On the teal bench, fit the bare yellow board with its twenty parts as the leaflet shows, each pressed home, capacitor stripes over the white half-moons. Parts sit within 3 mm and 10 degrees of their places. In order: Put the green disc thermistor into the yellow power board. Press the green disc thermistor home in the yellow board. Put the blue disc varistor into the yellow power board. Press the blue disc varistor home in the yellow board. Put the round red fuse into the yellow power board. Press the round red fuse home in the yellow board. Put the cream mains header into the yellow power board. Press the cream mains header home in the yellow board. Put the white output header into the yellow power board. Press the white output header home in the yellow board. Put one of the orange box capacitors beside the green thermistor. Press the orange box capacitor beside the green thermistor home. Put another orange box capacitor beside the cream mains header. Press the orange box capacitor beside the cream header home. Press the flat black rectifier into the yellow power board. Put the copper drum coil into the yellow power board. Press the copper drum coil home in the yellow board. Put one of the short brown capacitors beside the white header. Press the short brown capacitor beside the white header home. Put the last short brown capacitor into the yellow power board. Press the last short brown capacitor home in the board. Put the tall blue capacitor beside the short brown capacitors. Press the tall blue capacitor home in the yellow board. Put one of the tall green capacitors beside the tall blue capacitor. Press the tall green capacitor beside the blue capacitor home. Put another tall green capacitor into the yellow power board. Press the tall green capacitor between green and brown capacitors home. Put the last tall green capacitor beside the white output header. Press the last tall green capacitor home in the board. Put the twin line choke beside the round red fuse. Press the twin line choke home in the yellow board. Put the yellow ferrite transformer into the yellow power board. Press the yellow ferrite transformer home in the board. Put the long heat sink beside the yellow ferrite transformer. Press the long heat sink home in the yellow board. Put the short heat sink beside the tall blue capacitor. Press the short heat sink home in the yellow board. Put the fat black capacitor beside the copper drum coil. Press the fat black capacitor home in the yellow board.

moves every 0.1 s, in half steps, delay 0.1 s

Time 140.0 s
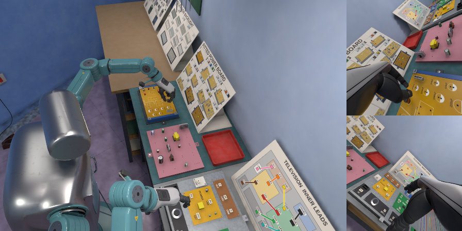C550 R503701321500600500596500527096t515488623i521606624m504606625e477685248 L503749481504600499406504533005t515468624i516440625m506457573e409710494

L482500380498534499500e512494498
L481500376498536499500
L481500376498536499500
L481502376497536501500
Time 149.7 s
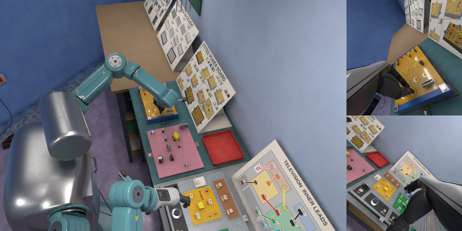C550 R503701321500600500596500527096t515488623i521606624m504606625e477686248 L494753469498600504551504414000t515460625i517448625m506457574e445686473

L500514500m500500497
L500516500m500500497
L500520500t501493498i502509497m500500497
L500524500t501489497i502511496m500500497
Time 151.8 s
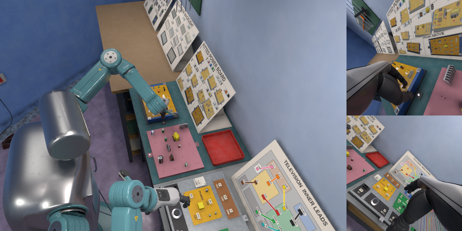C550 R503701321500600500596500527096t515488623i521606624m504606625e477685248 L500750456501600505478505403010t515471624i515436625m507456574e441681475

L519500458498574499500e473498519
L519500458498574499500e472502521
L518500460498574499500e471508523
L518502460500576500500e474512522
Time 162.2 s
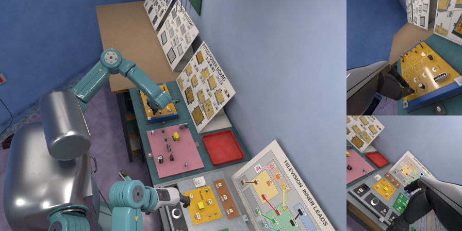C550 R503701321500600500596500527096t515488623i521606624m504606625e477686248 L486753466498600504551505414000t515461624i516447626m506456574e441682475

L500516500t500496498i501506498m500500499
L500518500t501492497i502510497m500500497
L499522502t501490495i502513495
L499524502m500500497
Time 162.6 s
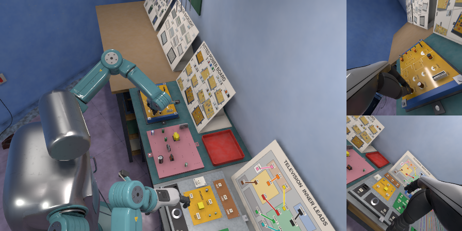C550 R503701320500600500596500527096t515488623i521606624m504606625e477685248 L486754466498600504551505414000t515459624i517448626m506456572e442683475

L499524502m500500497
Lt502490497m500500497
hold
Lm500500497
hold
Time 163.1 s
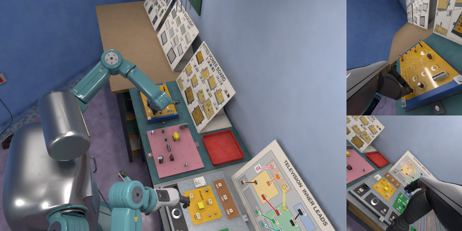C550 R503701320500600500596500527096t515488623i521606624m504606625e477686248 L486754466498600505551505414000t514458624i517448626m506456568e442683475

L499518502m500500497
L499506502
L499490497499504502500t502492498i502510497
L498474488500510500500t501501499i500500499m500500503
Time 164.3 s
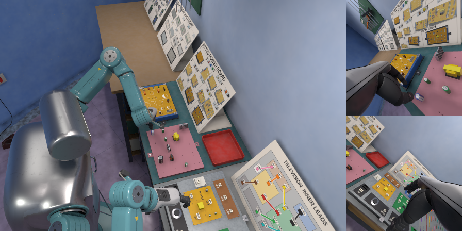C550 R503701321500600500596500527096t515488623i521606624m504606625e477686248 L486748439501600505481505402014t515473624i515433626m506456574e444675468

L500502496
hold
hold
L500518500
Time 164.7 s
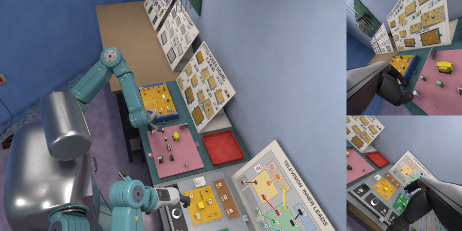C550 R503701321500600500596500527096t515488623i521606624m504606625e477686248 L486748437501600505477505403014t515473624i515433626m506456574e445674468

L500536500
L500542500
L500536500
L500528500
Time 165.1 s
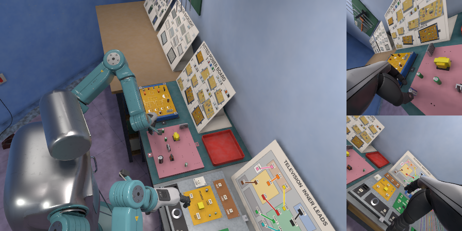C550 R503701321500600500596500527096t515488623i521606624m504606625e477686248 L486755437501600504477505403014t515473624i515433626m506456574e447677467

L500522500
hold
L500504500
hold
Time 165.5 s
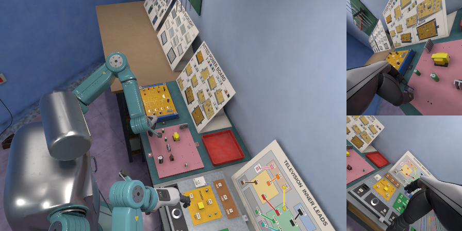C550 R503701321500600500596500527096t515488623i521606624m504606625e477686248 L486758437501600504477505403014t515473624i515433626m506456574e449680467

Lt500494500i500506500
hold
Li500506500
Lt500496500i500506500
Lt500496500i501506500
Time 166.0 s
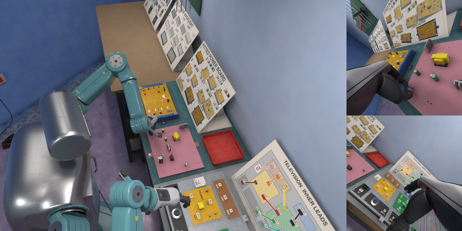C550 R503701321500600500596500527096t515488623i521606624m504606625e477686248 L486758437501600504477505403006t515468624i515438626m506456574e449680467

Lt500498499i500504499
Lt501493498i502508497m500500498
Lt501487495i502513494m500500497
L500496500t501485495i502514495m500500497e499494497
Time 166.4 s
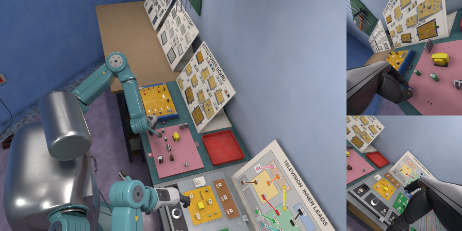C550 R503701321500600500596500527096t515488623i521606624m504606625e477686248 L486758437501600504477505403004t515468624i516441626m506456573e449680467

L500488500t502484495i502514495m500500497e494486500
L500474500m500500497
L500460500t502485495m500500497
L500462500m500500497
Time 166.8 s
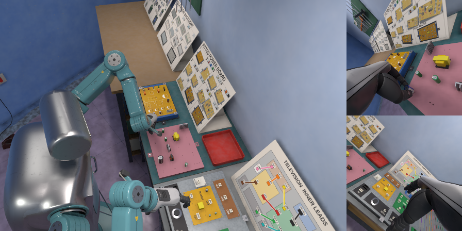C550 R503701321500600500596500527096t515488623i521606624m504606625e477686248 L486755437501600504477505403003t515467624i516441625m506456570e448678467

L498480499
Lm500500497
hold
hold
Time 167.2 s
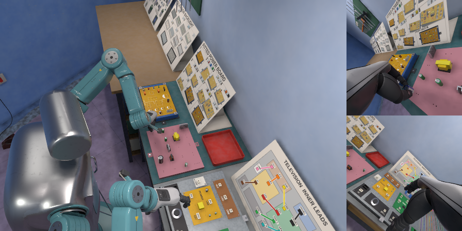C550 R503701321500600500596500527096t515488623i521606624m504606625e477686248 L485751437501600504477505403003t515466624i516441625m506456566e446676467

L498488514500518500500m500500497
L498478532500538500500
L494478547500554500500e415498567
L491486555500566500500
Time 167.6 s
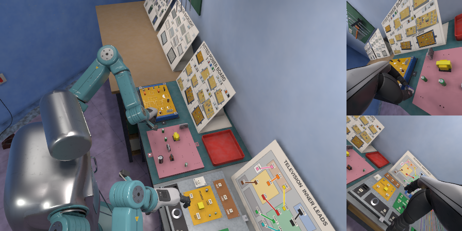C550 R503701321500600500596500527096t515488623i521606624m504606625e477686248 L485747443502600504455504411003t515466624i516441625m506456563e436675476

L492492557500572500500e376552588
L492498557500572500500e367580584
L493500560500572500500e365600566
L493500560500572500500
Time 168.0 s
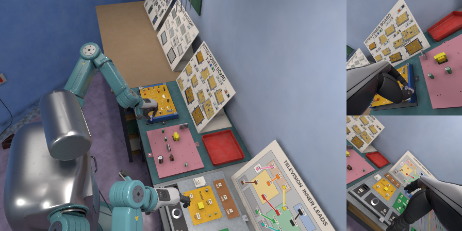C550 R503701321500600500596500527096t515488623i521606624m504606625e477686248 L483746453503600502420504440003t515466624i516441625m506456563e416685489

L492502562500572500500
L491502559500572500500
L491506559501572498500
L494512556501568498500
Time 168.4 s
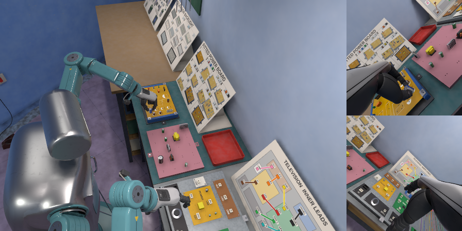C550 R503701321500600500596500527096t515488623i521606624m504606625e477686248 L482747465504600500401504488003t515466624i516441625m506456563e392702494

L496520542501550498500
L499526523501530498500
L498526510
L498520504
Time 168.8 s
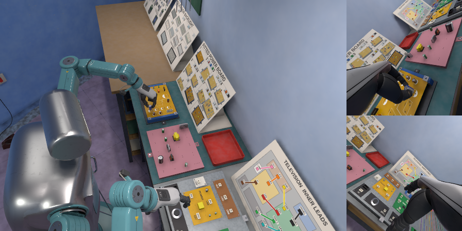C550 R503701321500600500596500527096t515488623i521606624m504606625e477686248 L481751473505600499402505519003t515466624i516441625m506456563e385707494

L500514500
L501510498
hold
hold
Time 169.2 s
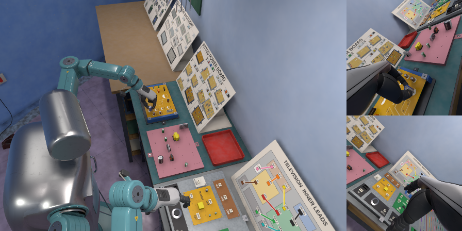C550 R503701321500600500596500527096t515488623i521606624m504606625e477686248 L481753473505600499402505519003t515466624i516441625m506456563e385708494

hold
L500504500499482502500
L500502500499472502500
L498504499502508501500
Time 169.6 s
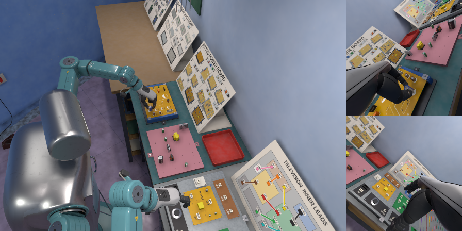C550 R503701321500600500596500527096t515488623i521606624m504606625e477686248 L481753473505600499401505512003t515466624i516441625m506456563e385708494

L497504501502556501500
L499502502500556500500
L502500501498518499500
L501500498500484500500
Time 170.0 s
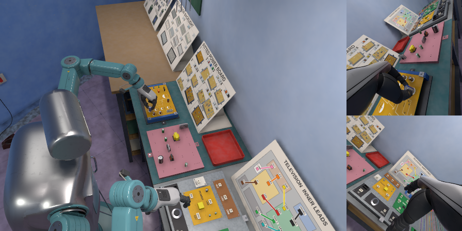C550 R503701321500600500596500527096t515488623i521606624m504606625e477686248 L481754473504600498407505537003t516466624i516441625m506456563e386707494

L500500500500470500500
L500500500500474500500
L500500500500486500500
hold
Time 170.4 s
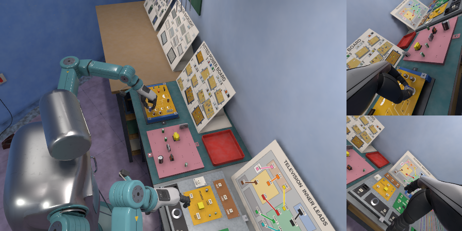C550 R503701321500600500596500527096t515488623i521606624m504606625e477686248 L481754473504600499402505520003t516466624i516441625m506456563e385708494

hold
Lt501490497i502510497
L500502500t500497499i500503499
Lt500501500i500499500
Lt500501500i500499500
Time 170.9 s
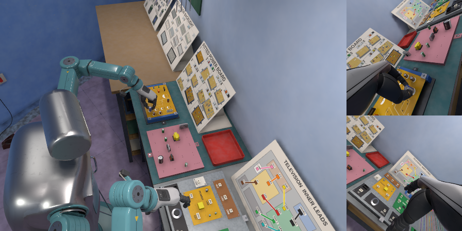C550 R503701321500600500596500527096t515488623i521606624m504606625e477686248 L481754473504600499402505520004t516467624i516441626m506456563e385708494

Lt500502500i500498500
Lt500502500i499498500
Lt500503500i499497500
Li499497500m500500501
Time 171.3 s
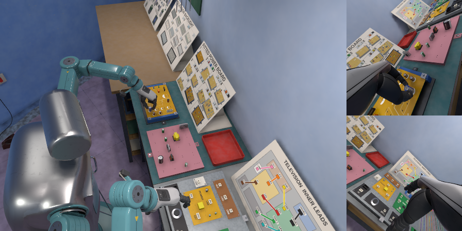C550 R503701321500600500596500527096t515488623i521606624m504606625e477686248 L481754473504600499402505520007t515469624i516438626m506456563e385708494

Lt500501500i500498500m500500504
Lm500501504
L500496500500502500500m500501507
L500482500500506500500
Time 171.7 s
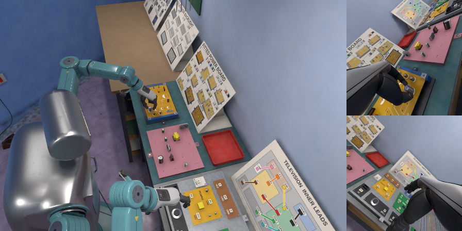C550 R503701321500600500596500527096t515488623i521606624m504606625e477686248 L481754473504600499402505520010t515471624i515435626m507456566e385708494

L501470498500508500500m500499504
L501478498500506500500m500500502
Lm500500502
Lm500500502
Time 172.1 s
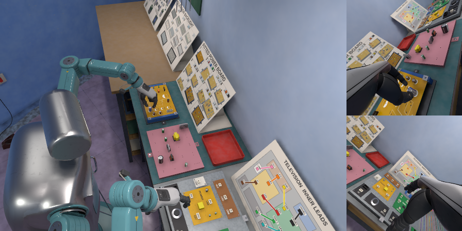C550 R503701321500600500596500527096t515488623i521606624m504606625e477686248 L481750473504600499403504524010t515471624i515435626m507456571e385707494

Lt500498500i500505499m500500502
Lt500496501i501506500
Lt500496500i501506500
Lt500496500i501505500
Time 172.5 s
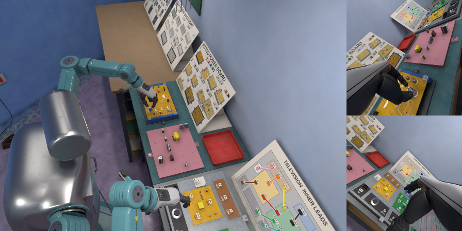C550 R503701321500600500596500527096t515488623i521606624m504606625e477686248 L481750473504600499403504524006t515469625i516440626m507457574e385707494

Lt500495500i501506500
Li500505500
Lt499495500i500505500
Lt500495500i500504500
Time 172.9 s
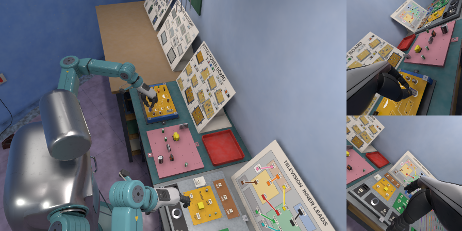C550 R503701321500600500596500527096t515488623i521606624m504606625e477686248 L481750473504600499403504524000t515464625i516446626m507457574e385707494

Lt500495500
L500506500t500497500
L500514500t500495498i501506498m500500499
L500516500m500500497
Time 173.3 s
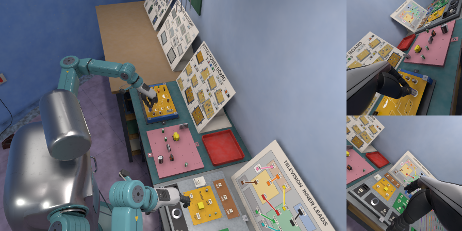C550 R503701321500600500596500527096t515488623i521606624m504606625e477686248 L481751473504600499403505524000t515460625i516448626m507457574e385707494

L499518502t500494498i501508498
L499524502t501491497i502510496m500500497
L499526502t501493498i501509497m500500497
L499526502t501492497i501508497m500500497
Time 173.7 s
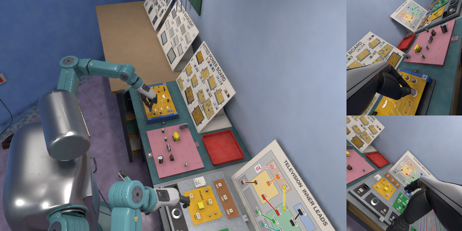C550 R503701320500600500596500527096t515488623i521606624m504606625e477686248 L481751473505600499403505524000t515460624i517451625m507457570e385707494

Lt501491497i501509497m500500497
Lt501493498i501507498m500500497
Lm500499498
hold
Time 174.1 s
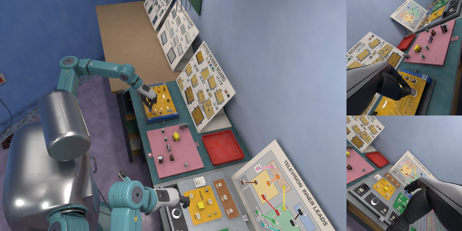C550 R503701320500600500596500527096t515488623i521606624m504606625e477686248 L481751473505600499403505524000t515460624i517450625m507457567e385707494

L501516503t501492498
L501504503t501491497i501508497
L503492499t501493498i501506498m500500501
L504480491500502500500t501501499i499494501m500501504
